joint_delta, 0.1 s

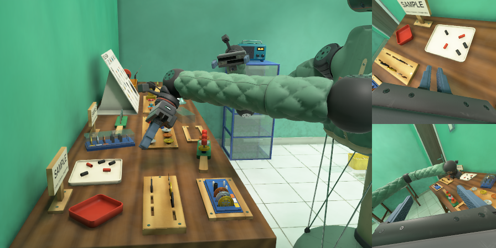R joints 36 47 -21 138 -98 43 10, 596 -93 260, 38 92 -7, 90 -39 -20, 110. L joints 90 39 -92 96 -133 95 61, 928 257 72, 49 47 -74, 21 -88 -42, 15. Torso joints 482. Base. Camera 961 1151 383, -16 -95 -27, -99 16 2

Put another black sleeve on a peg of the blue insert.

R500500501500501500500500 L480464515470436519649500 B500500500
